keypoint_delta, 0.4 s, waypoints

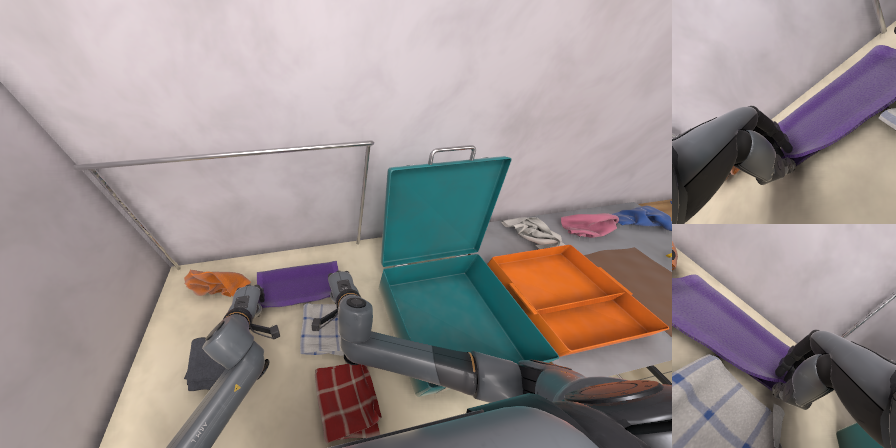R -1 650 349, -5 96 26, -17 -27 95, 10, tips 17 34 123, 25 60 125, 6 60 124, -14 59 121. L -233 650 307, -5 96 26, 18 27 -95, 8, tips 17 -35 123, 25 -59 124, 6 -59 124, -14 -58 121. Base. Head -10 45. Camera 682, 0 71 71, 100 0 0

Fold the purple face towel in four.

R497458517510504443503510477t500492500i501508500m500509500r499509500 L497458516511504444504509482t500509500i501491500m500491500r499490500 B500500500
